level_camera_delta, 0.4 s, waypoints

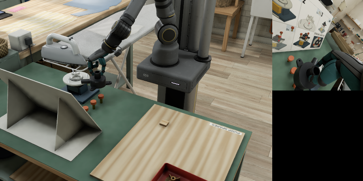R -159 647 1159, 0 100 0, -100 0 1, 14, tips 12 20 104, 13 55 106, 6 38 53. Base. Camera 811, 0 53 85, 100 -1 0

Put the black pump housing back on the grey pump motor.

R412475577500500500486t501512497i502488497m500500500 B500500500
